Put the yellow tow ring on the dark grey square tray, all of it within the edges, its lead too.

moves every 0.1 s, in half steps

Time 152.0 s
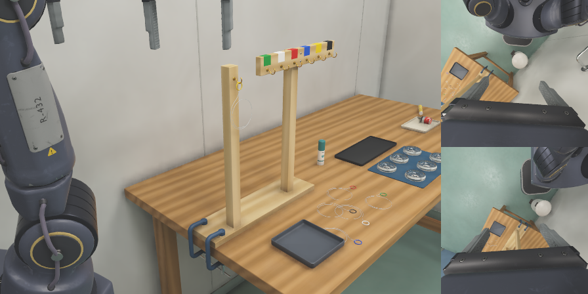C524 R487531413500600500402500521110e439504359 L408531443500600500402500521110e345505410

R499498499500500500460 L499500499
R500502503503498500460
R504506510507496502460
R507512520511492503500 L497498497
R513516529517488504460
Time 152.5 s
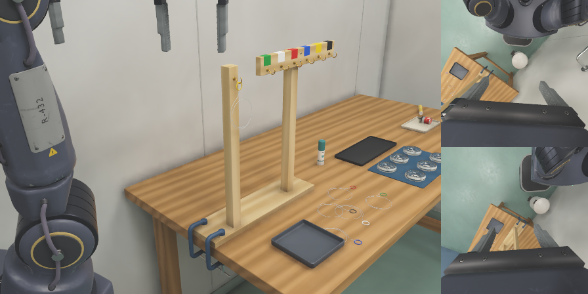C524 R488533416498600505401497516075e440504359 L408531443500600500402500521110e345505410

R518522541522484507460
R522528548528480507468
R524532554532478509500
R524530554532480509500
R526530555532480509500
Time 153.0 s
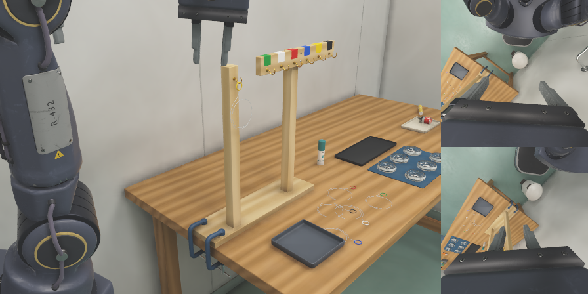C524 R495541429488595529401488497038e446505360 L408531443500600500402500521110e345505410

R524528554532478509500
R523528555532478509500
R523528552531478507500
R523528552532478509500
R523526552532480509500
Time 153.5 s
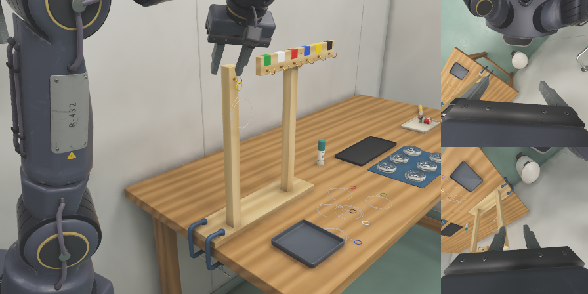C524 R501549443472582550405484474038e456506363 L408531443500600500402500521110e345505410

R524528554532480509500
R523526552531480507500
R521526551532478509500
R523526549532478509500
R523526549532478509500
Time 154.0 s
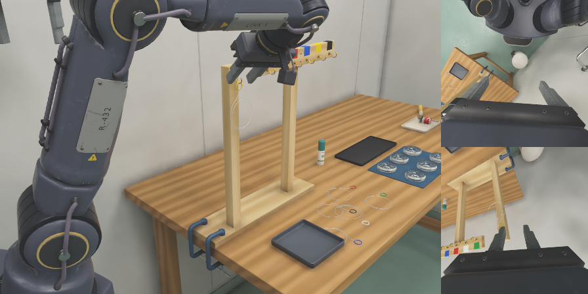C524 R508556457456564563413487452038e470510371 L408531443500600500402500521110e345505410

R523524549532480509500
R522526548531480510500e573542531
R522524548529480509500
R520522544529480509500
R515518538525484507500
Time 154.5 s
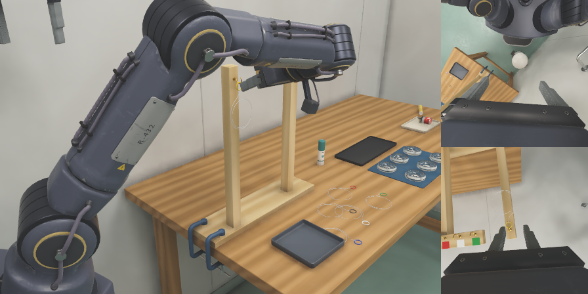C524 R514563469439542567424496435038e488521380 L408531443500600500402500521110e345505410

R511516527521488505500
R506510519514490504500
R504506510510494502500
hold
hold
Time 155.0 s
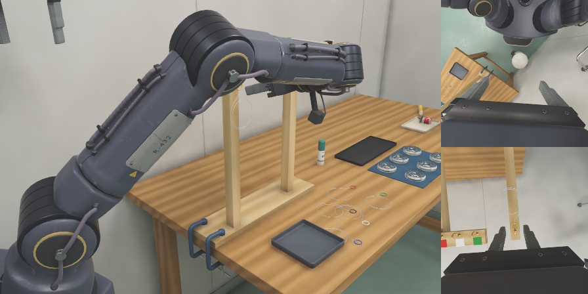C524 R516565473434534567429500430038e496528384 L408531443500600500402500521110e344505410

hold
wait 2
R496496498
R494494497
hold
hold
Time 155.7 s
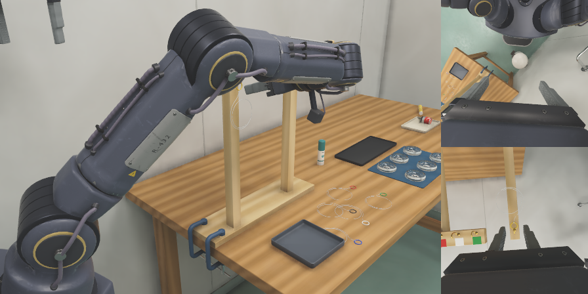C524 R516565473434534567428500430038e496528384 L408531443500600500402500521110e345505410

hold
R488498511
R478500523
R469500531
R467502532
R470502530
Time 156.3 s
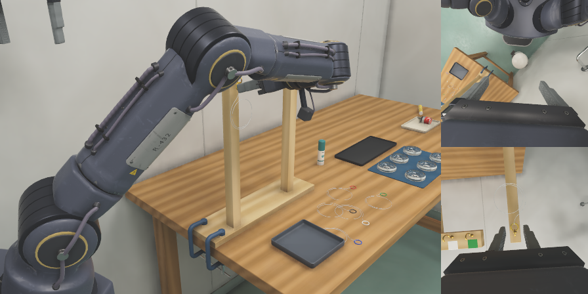C524 R511565479434534567429500430038e495528386 L408531443500600500402500521110e345505410

R475506523
R481504515
R488502508
R493500501
hold
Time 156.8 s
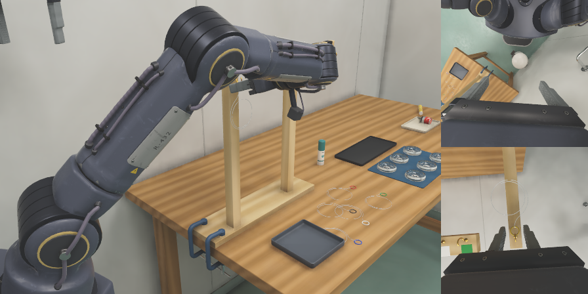C524 R507566483434534567428500430038e494527387 L408531443500600500402500521110e345505410

hold
hold
R497498500500500500497
hold
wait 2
R497498497500500500497
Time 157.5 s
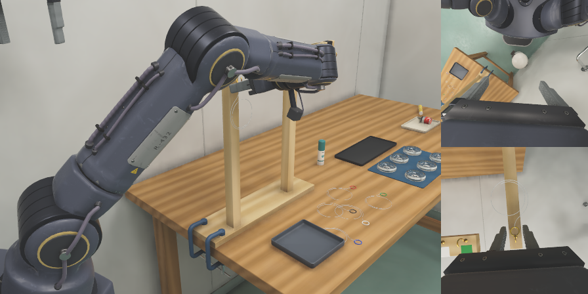C524 R507567483434534567428500430032e494527387 L408531443500600500402500521110e345505410

hold
R497498497500500500497
hold
R496496498500500500497
hold
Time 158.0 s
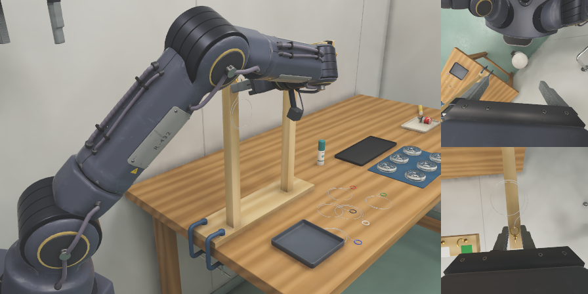C524 R507566483434534567428500430026e494527387 L408531443500600500402500521110e345505410

R496498498500500500497
R499498499
R499498499500500500497
hold
R496498498500500500497
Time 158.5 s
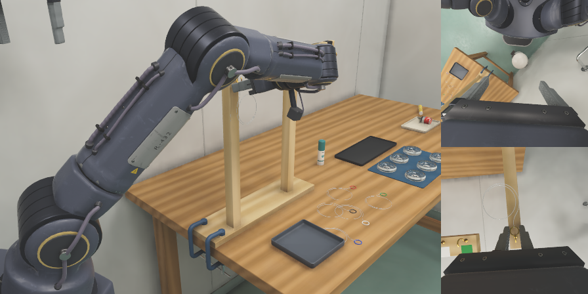C524 R507566483434534567428500430020e494527387 L408531443500600500402500521110e345505410

hold
R497498497500500497497
hold
R497498497500500500497
hold
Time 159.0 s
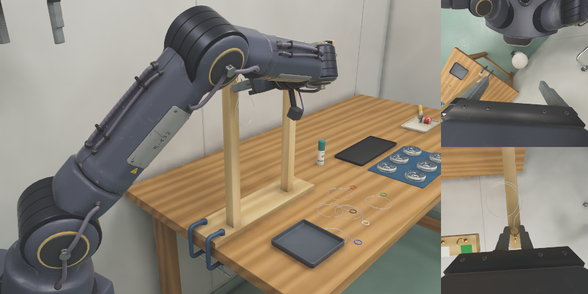C524 R507566483435535567428500430020e494527387 L408531443500600500402500521110e345505410

hold
hold
hold
hold
hold
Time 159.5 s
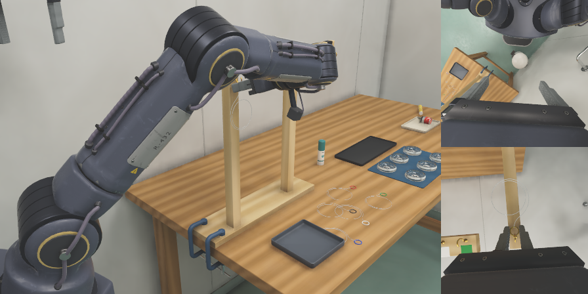C524 R507566483434534567428500430020e494527387 L408531443500600500402500521110e345505410

hold
hold
hold
hold
hold
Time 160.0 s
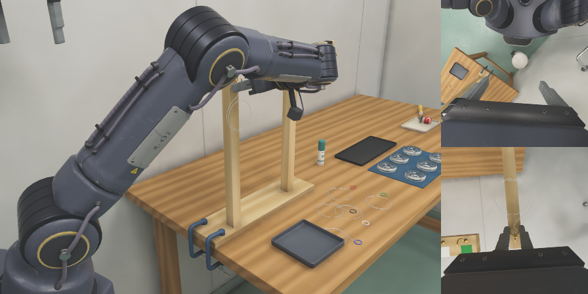C524 R507566483434534567428500430020e494527387 L408531443500600500402500521110e345505410

hold
hold
hold
hold
hold
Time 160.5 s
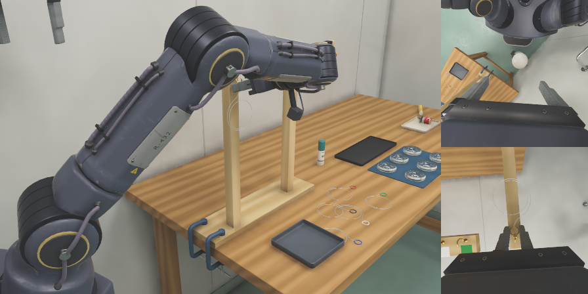C524 R507566483434534567428500430020e494527387 L408531443500600500402500521110e345505410

hold
hold
hold
hold
hold
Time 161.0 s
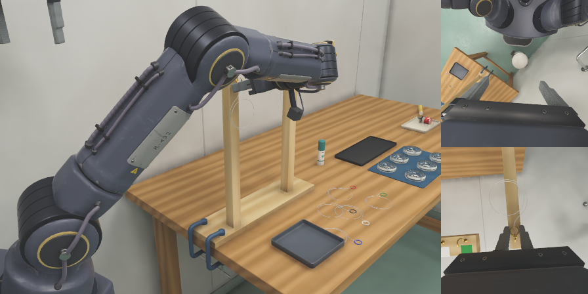C524 R507566483434534567428500430020e494527387 L408531443500600500402500521110e345505410

hold
hold
hold
hold
hold
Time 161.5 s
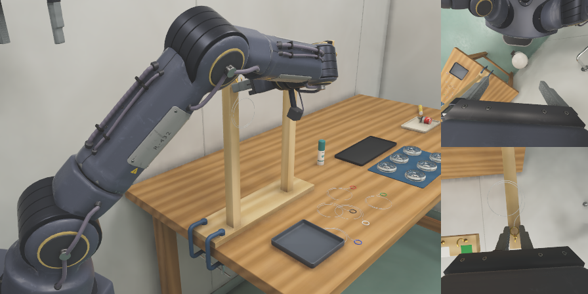C524 R507566483434534567428500430020e494527387 L408531443500600500402500521110e345505410

hold
R499494499492500491500
R500492497484500482500
R499490496476500476500
R499492496473500473500
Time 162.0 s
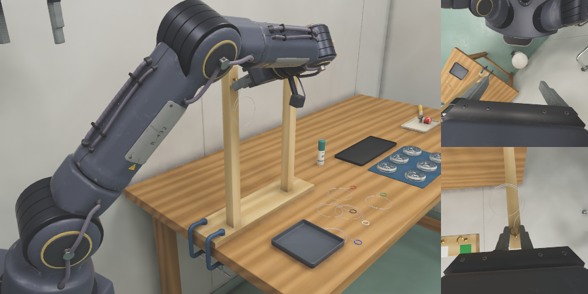C524 R508565482439550562428500430020e492525388 L408531443500600500402500521110e345505410

R499492496470500470500
R499494496470500470500
R500494494470500470500
R500494494470500470500
R502492496470500470500
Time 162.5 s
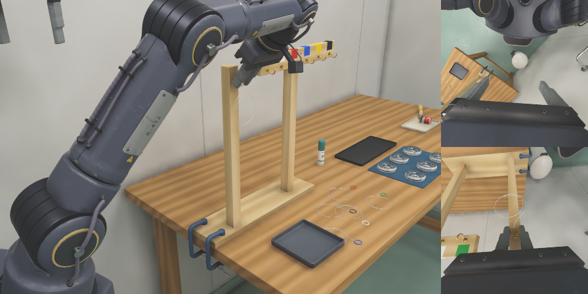C524 R508564482456578544429500430020e486522393 L408531443500600500402500521110e345505410

R500492494472500472500
R500490494476500476500
R500488494480500481500
R502488493489500488500
R502490493496500496500
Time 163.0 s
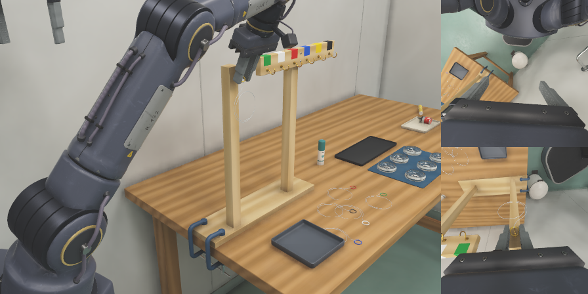C524 R509562481470591530429500430020e483521399 L408531443500600500402500521110e345505410

R506490489
R508492488
R514494482
R520498477
R531512469499500499500
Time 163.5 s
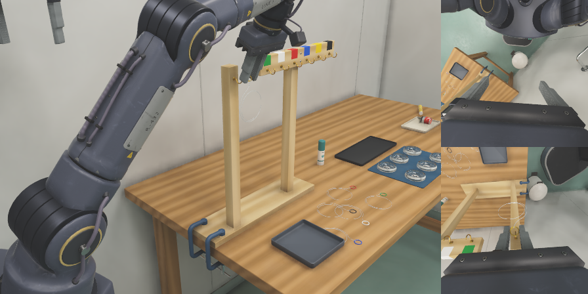C524 R513561477471591530429500430020e484522398 L408531443500600500402500521110e345505410

R544530465496500496500
R553548469495502494500
R556564476495502491500
R558582483492502488500
R557592489488502487500
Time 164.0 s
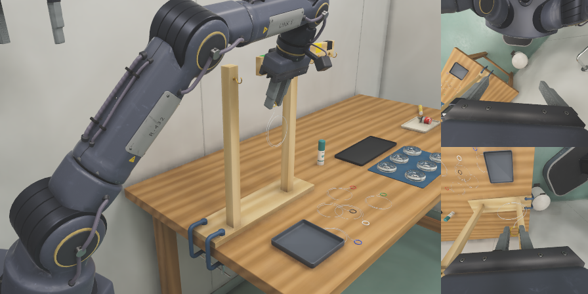C524 R527575471476594526428501431020e488525397 L408531443500600500402500521110e345505410

R558598493487502485500
R561602493488502484500
R560600492489504485500
R561600490489504485500
R561600493489504485500
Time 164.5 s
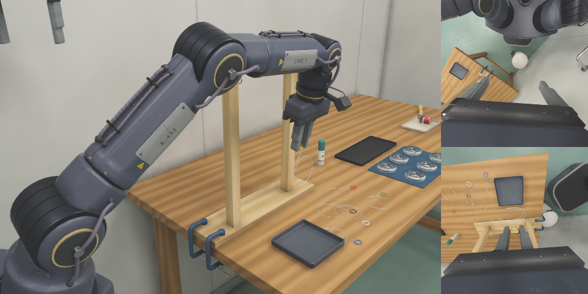C524 R544604469490598515426502433020e494534404 L408531443500600500402500521110e344505410

R560598495489502485500
R560596492488502487500
R558594493488502487500
R551584494491502487500
R543572497492502488500
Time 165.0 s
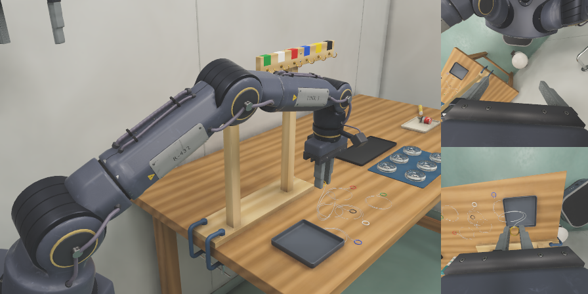C524 R559628468500600505426504433020e501550413 L408531443500600500402500521110e344505410

R533550495493502490500
R521534497496502493500
R510518496
hold
hold
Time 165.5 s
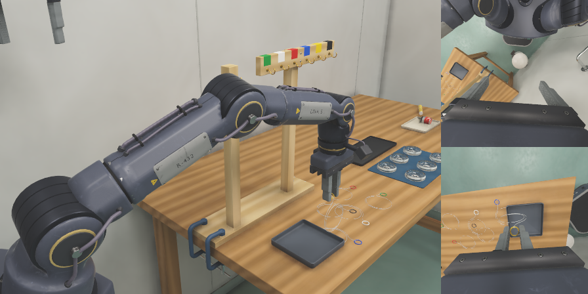C524 R563635467504600503425505434020e503557416 L408531443500600500402500521110e344505410

hold
hold
hold
hold
hold
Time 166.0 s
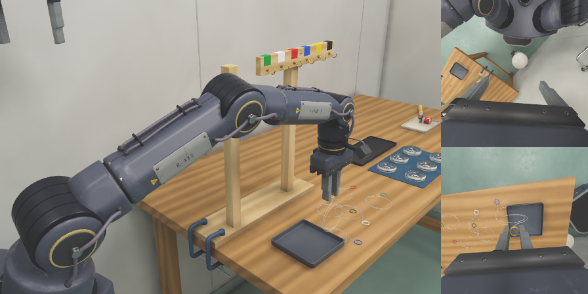C524 R563635467504600503425505434020e503556416 L408531443500600500402500521110e344505410

hold
hold
hold
hold
R493514501
R487532504
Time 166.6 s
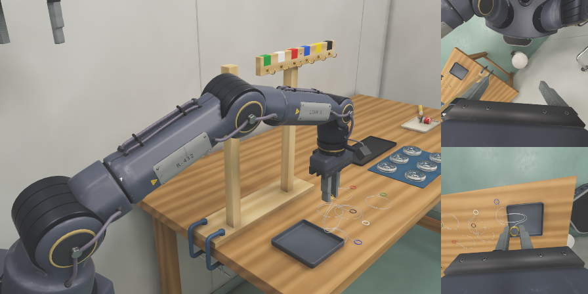C524 R563637467504600503425505434020e503557416 L408531443500600500402500521110e344505410

R478542506
R471538507500500500500
R457532509499500501500
R447528507497500503500
R440526508
